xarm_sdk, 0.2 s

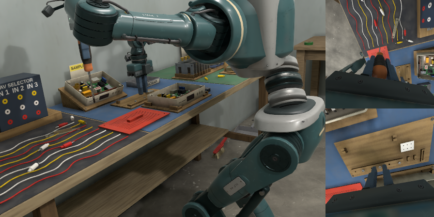R 489 30 41, -1 -1 -100, -1 -100 1, 17. L 397 371 254, -2 -1 -100, 87 -49 -1, 29. Base. Camera -381 975 376, 60 -74 -31, -79 -61 -8
right.set_servo_cartesian([488.9, 30.4, 40.8, 179.3, 0.5, -0.5])
right.set_gripper_position(131)
left.set_servo_cartesian([396.9, 370.6, 254.0, -179.2, 0.8, 60.5])
left.set_gripper_position(222)
base.move(0.0, 0.0, 0.0)

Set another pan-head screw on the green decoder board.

right.set_servo_cartesian([489.0, 30.3, 40.1, 179.4, 0.3, -0.4])
left.set_servo_cartesian([396.8, 370.7, 254.2, -179.2, 0.8, 60.5])
left.set_gripper_position(0)
base.move(-0.1, 0.0, 0.0)
